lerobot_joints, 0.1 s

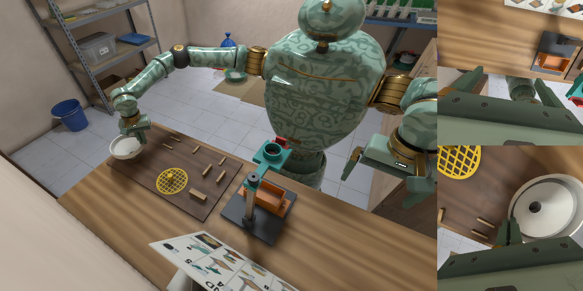R joints 121 59 -119 65 -105 95 -75, 582 -506 104, 0 0 -100, 76 -65 0, 4. L joints 149 51 -112 105 159 -119 91, 481 263 301, 0 0 -100, 0 -100 0, 110. Torso joints 195. Base. Camera 869 161 719, -52 -45 -72, -60 80 -7
{"right_j1.pos": 121.1, "right_j2.pos": 58.7, "right_j3.pos": -119.0, "right_j4.pos": 65.4, "right_j5.pos": -104.5, "right_j6.pos": 95.2, "right_j7.pos": -75.0, "right_grip.pos": 4, "left_j1.pos": 148.7, "left_j2.pos": 51.0, "left_j3.pos": -111.5, "left_j4.pos": 105.0, "left_j5.pos": 159.2, "left_j6.pos": -118.9, "left_j7.pos": 90.9, "left_grip.pos": 100, "t1.pos": 194.8, "forward.pos": 0.0, "left.pos": 0.0, "turn_left.pos": 0.0}

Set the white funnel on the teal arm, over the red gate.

{"right_j1.pos": 125.7, "right_j2.pos": 58.8, "right_j3.pos": -119.7, "right_j4.pos": 67.1, "right_j5.pos": -106.4, "right_j6.pos": 99.7, "right_j7.pos": -76.1, "right_grip.pos": 1, "left_j1.pos": 148.8, "left_j2.pos": 51.1, "left_j3.pos": -111.5, "left_j4.pos": 105.0, "left_j5.pos": 159.1, "left_j6.pos": -118.9, "left_j7.pos": 90.9, "left_grip.pos": 100, "t1.pos": 194.9, "forward.pos": 0.0, "left.pos": 0.0, "turn_left.pos": 0.0}
